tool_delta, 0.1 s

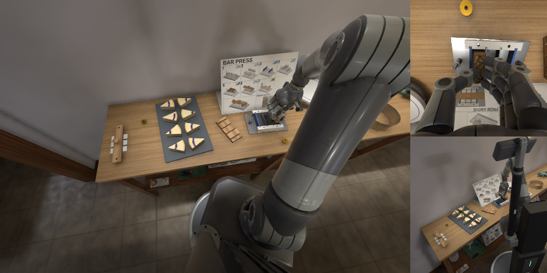R 390 657 499, -2 100 -1, -99 -2 -11, 5, tips 0 -11 175, 30 17 178, 0 17 178, -30 17 178. Base. Camera 755, 0 88 47, 100 0 0

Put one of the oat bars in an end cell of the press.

R500500501500499500495t500505498i500497499m500498499r500497499 B500500500
